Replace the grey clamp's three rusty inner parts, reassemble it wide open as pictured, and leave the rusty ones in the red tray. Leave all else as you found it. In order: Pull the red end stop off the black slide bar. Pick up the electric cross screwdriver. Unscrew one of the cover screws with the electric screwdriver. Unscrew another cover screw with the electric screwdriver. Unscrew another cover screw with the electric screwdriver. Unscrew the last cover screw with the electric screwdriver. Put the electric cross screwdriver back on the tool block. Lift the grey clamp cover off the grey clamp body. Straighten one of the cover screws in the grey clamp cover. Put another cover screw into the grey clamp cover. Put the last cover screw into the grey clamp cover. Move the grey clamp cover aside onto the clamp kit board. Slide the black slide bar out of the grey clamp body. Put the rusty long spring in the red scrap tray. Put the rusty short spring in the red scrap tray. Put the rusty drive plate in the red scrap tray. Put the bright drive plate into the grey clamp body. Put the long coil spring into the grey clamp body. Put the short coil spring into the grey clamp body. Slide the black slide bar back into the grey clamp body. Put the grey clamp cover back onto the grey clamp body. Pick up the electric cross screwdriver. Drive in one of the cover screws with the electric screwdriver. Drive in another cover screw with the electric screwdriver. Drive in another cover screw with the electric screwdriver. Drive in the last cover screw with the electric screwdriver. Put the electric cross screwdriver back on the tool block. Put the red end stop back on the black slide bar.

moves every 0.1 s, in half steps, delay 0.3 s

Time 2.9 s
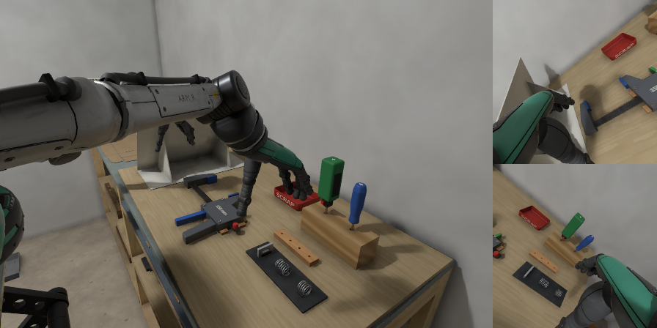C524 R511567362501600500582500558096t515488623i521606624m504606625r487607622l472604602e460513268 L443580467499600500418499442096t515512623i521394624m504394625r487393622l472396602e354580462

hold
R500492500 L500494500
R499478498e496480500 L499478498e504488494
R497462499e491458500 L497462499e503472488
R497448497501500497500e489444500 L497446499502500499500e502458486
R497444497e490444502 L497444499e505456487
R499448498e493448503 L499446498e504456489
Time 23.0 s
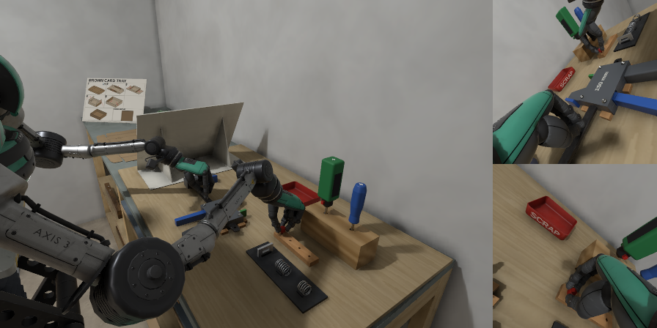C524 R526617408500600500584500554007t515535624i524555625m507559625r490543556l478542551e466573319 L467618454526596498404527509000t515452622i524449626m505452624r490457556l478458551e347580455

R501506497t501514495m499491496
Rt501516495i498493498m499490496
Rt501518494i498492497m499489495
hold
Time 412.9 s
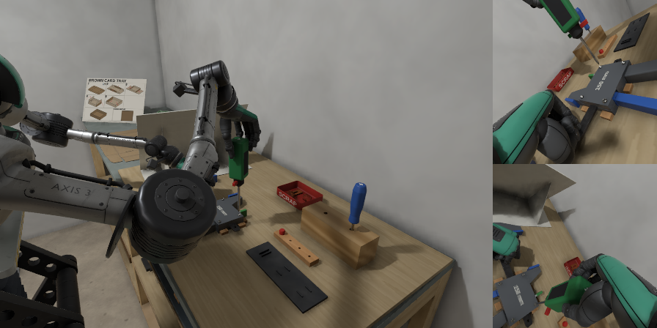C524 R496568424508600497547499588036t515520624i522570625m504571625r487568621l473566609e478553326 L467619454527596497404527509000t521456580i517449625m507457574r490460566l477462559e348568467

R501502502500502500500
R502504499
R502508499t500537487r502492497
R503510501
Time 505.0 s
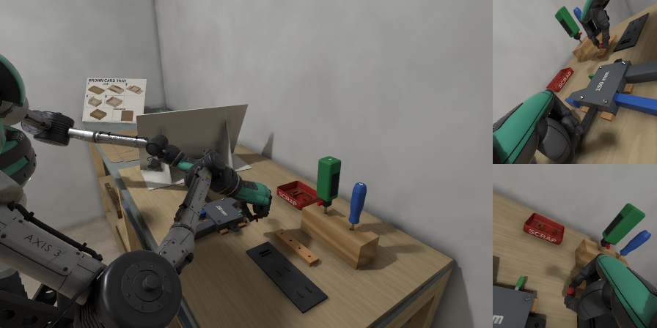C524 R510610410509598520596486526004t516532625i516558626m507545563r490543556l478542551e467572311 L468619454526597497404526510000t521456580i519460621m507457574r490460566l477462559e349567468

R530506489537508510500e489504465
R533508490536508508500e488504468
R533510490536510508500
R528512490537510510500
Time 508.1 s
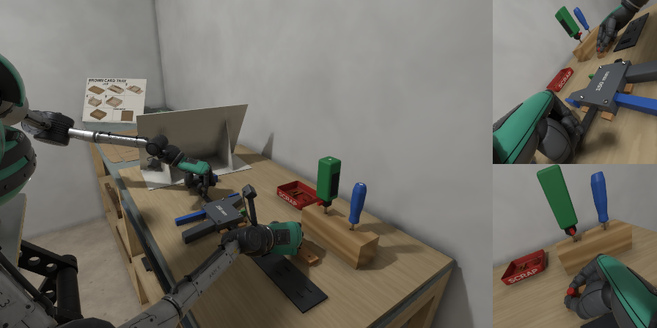C524 R527618406504558581600496498004t516532624i516558626m507545563r490543556l478542551e454582297 L468619454526597497404526510000t521456580i519460621m507457574r490460566l477462559e349567468

R500504500
R500504500t500513496
R500504500 Li500501500
hold
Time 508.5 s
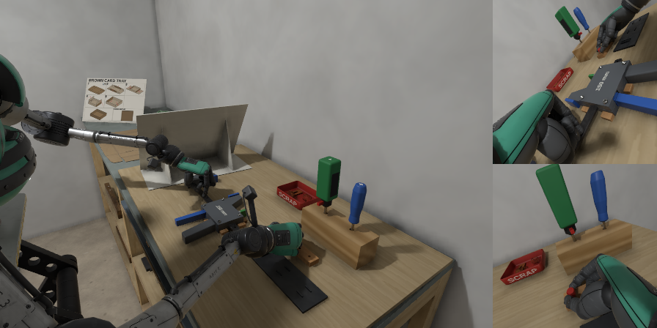C524 R527619406504558581600496498004t516532625i516558626m507545563r490543556l478542551e454582297 L468619454526597497404526510000t521456580i519459621m507457574r490460566l477462559e349567468

hold
hold
R500502500496500500500
R500500500491500500500
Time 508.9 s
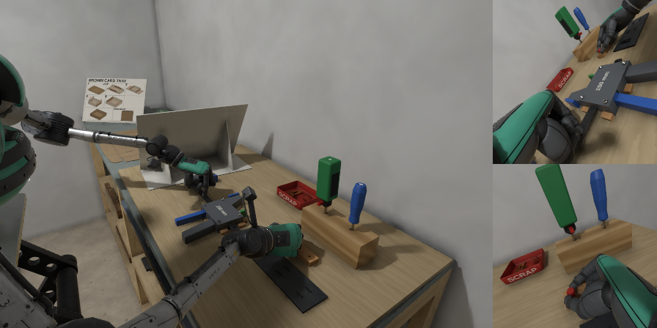C524 R527619406504558581600496498004t516532624i516558626m507545563r490543556l478542551e454582297 L468619454526597497404526510000t521456580i519460621m507457574r490460566l477462559e349567468

R501502502491500500500
R501502502491500500500 Li500499500
R500504500
hold
R500506500498500501500
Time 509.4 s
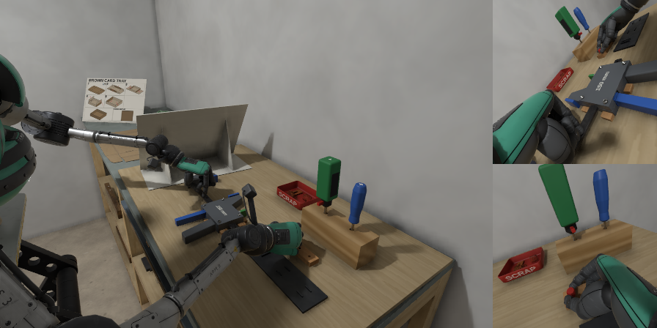C524 R527619406504561579600496498004t517532624i516558626m507545563r490543556l478542551e455582298 L468619454526597497404526510000t521456580i519460621m507457574r490460566l477462559e349567468

hold
hold
R500502500 Li500501500
R500500500t498509498i501490497
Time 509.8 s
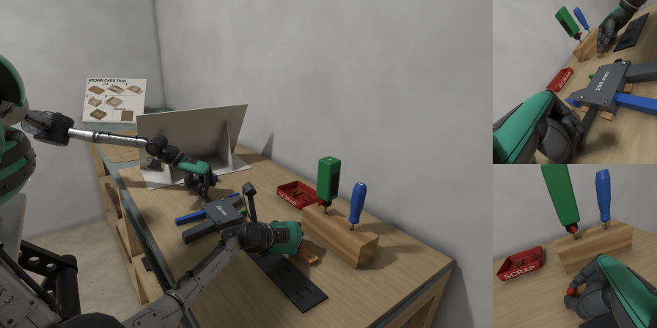C524 R527619406504563577600496499004t517533624i516558626m507545563r490543556l478542551e455581298 L468619454526597497404526510000t521456580i519459621m507457574r490460566l477462559e349567468

R500498500t499503499i500496499
Rt500499500i500501500
Ri500501500
Rt501498500i500502500
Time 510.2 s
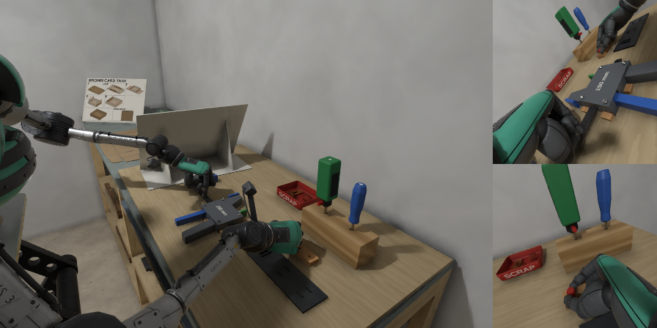C524 R527619406504564577600496499004t517533625i516558626m507545563r490543556l478542551e456581298 L468619454526597497404526510000t521456580i519460621m507457574r490460566l477462559e349567468

Rt501498500i500502500
Rt500495500i500506499m500500502r500499501l500499501 Li499499500
Rt499497500i499505499m500501504r500499502l500500503
Rt498500500i499503499m500499506r500500505l500499504 Li499498501
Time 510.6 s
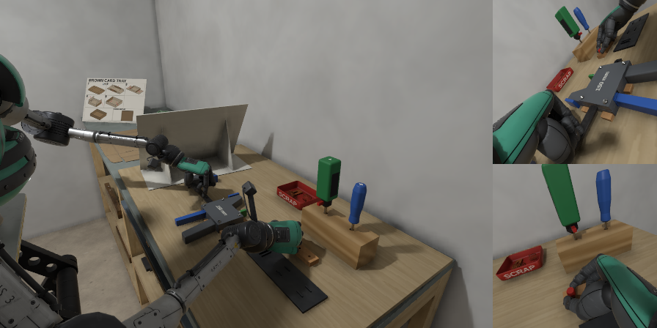C524 R527619406504564577600496499007t517530625i516561627m507545563r490543556l478542551e456581298 L468619454526597497404526510000t521456580i519460621m507457574r490460566l477462559e349567468

Ri499500500m500499503r500499504l501498506
Rt498499500i500502500m500498505r500498507
Rt498496500i500504500m500499505r500499505l500500502
Rt498495500m500500505r500499504l500500502
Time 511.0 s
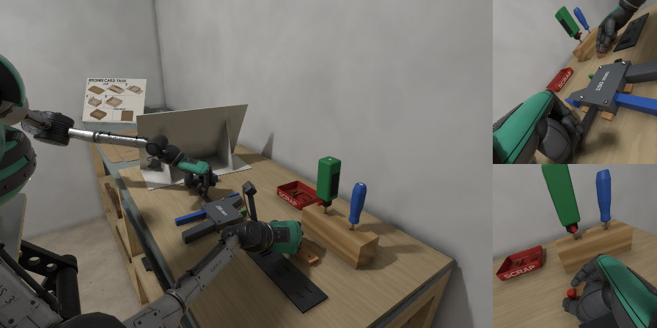C524 R527619406504564577600496499012t517528625i515565626m507544568r490542559l478541554e456581298 L468619454526597497404526510000t521456580i519459621m507457574r490460566l477462559e349567468

Rr500500502
Rt500499500l501499502
hold
Rt500501500 Li499498500
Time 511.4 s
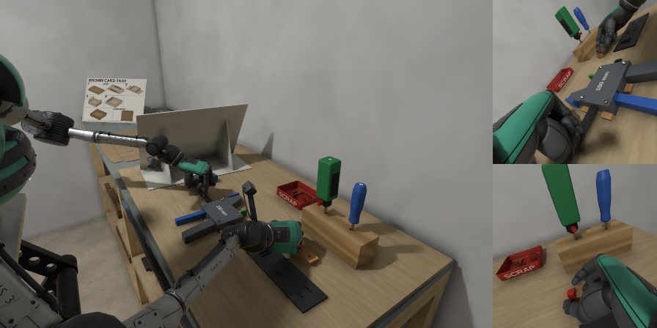C524 R527619406504564577600496499017t515524625i515569626m507543573r490540565l478540558e456581298 L468619454526597497404526510000t521456580i518459622m507457574r490460566l477462559e349567468

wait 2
R500498500
Li499498501
Li499499501
hold
R500496500499500498500t500498500i500502500 Li500501500
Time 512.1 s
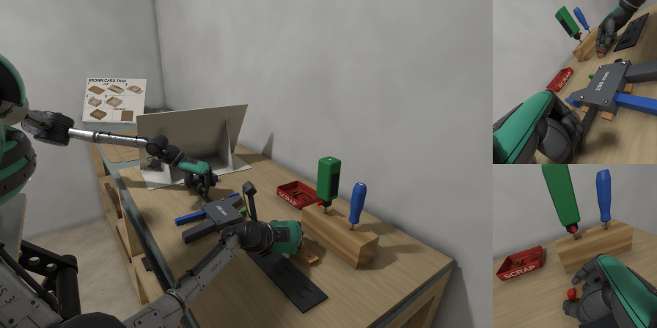C524 R527619406504564577600496499017t515524625i515570626m507544574r490540566l479539560e456581298 L468619454526597497404526510000t521456580i518458621m507457574r490460566l477462559e349567468

R500480500492496497500e519482494 Li500502499
R499466503483490497500 Li500503499
R499466503475486494500
R496478502473482493500
R496484502470480491500
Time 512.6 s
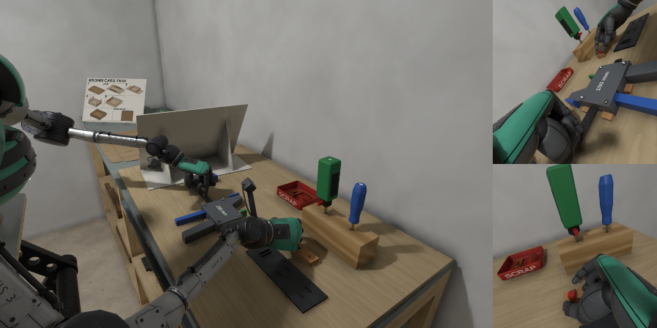C524 R527616406503567575600494501020t515523625i515571626m507544574r490540566l479539560e457580297 L468619454526597497404526510000t521456580i518459622m507457574r490460566l477462559e349567468

R497488503468480492500
R497490503466480493500 Li500500499
R496490502466480493500
R495488502466480493500 Li499499500
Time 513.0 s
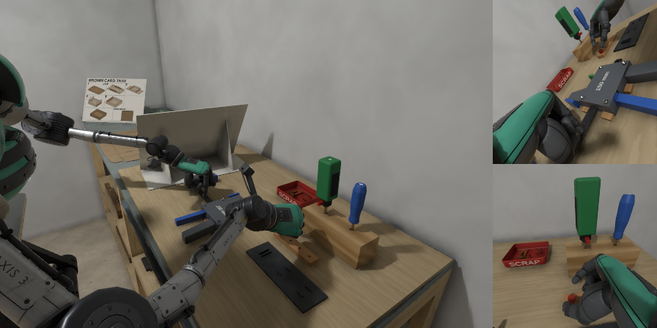C524 R526612406499580560598491515020t515522625i515571626m507544574r490540566l479539560e464572297 L468619454526597497404526510000t521456580i518459622m507457574r490460566l477462559e349567468

R495490504466480493500
R495490504467480490500
R495490504467480490500
R495490502468482492500
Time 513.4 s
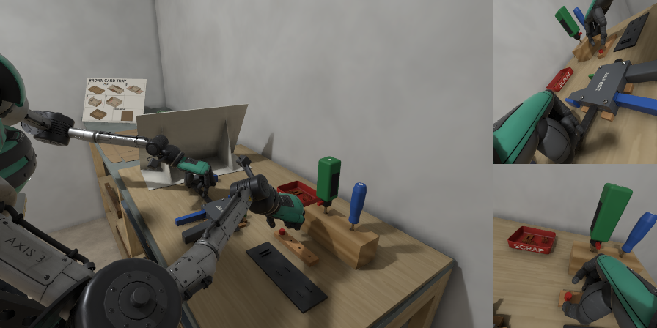C524 R526611405496592538595492531020t515522625i515571626m507544574r490540566l479539560e470566300 L468619454526597497404526510000t521456580i519460621m507457574r490460566l477462559e349567468

R495492504468482492500
R495492504471482493500 Li500501500
R495494504473484494500
R498496501
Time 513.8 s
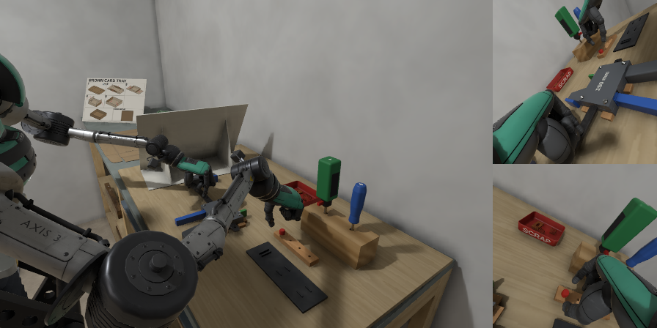C524 R525609405498599515589495545020t515522625i515571626m507544574r490540566l479539560e474562306 L468619454526597497404526510000t521456580i519459621m507457574r490460566l477462559e349567468

R498498501495498498500
Li500499500
R500498500
Li499498500
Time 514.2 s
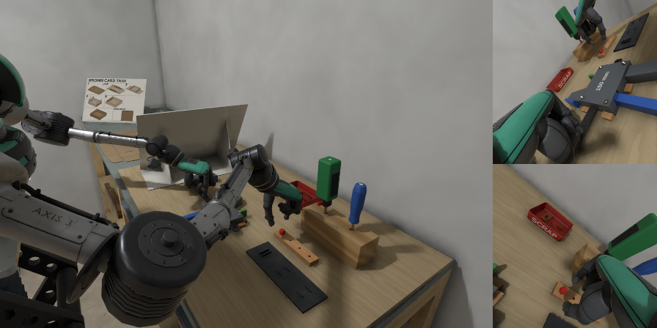C524 R524608405500600500585500553020t515522625i515571626m507544574r490540566l479539560e476559311 L468619454526597497404526510000t521456580i519460621m507457574r490460566l477462559e349567468

hold
Rt500499500i500502500m500500501
Rt500492501i500510501m499501511r500499505l500500501
Rt500480501i501520501m498509532r499501524l501497513
Rt500471499i503527499m497537546r497526550l499509537 Li500500501
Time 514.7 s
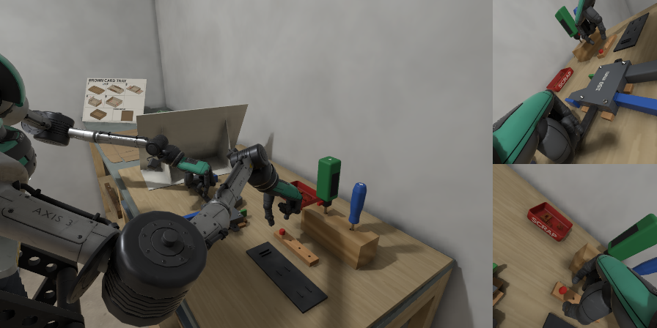C524 R524608405501600500585500553020t515522625i515571626m507544574r490540566l479539560e476559311 L468619454526597497404526510000t521456580i519459621m507457574r490460566l477462559e349567468

Rt500474498i505522498m497559537r497557548l494541546 Li500501500
Ri505514498m500551517r499557528l491562528 Li500502499
Rm501524501r500536505l495550505 Li500502499
Rm501509499r500518498l499527493
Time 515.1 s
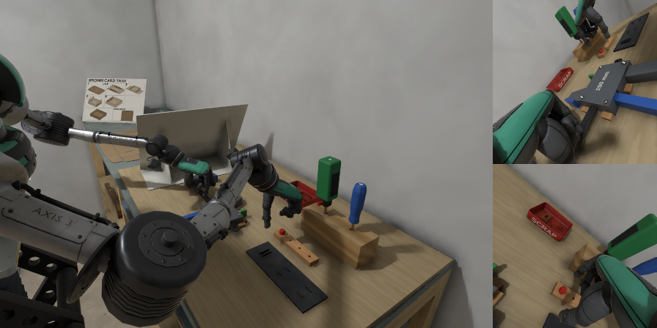C524 R524608405501600500585500553055t515503626i517592627m504554609r489542595l480536577e476559311 L468619454526597497404526510000t521456580i518459621m507457574r490460566l477462559e349567468

Ri500501500r500510498l500510495
Rl500505497
Rt500505501i500499500m500498500r500499500l500502499
R503504503t500511501i500493501m500492500r500492500l500497502
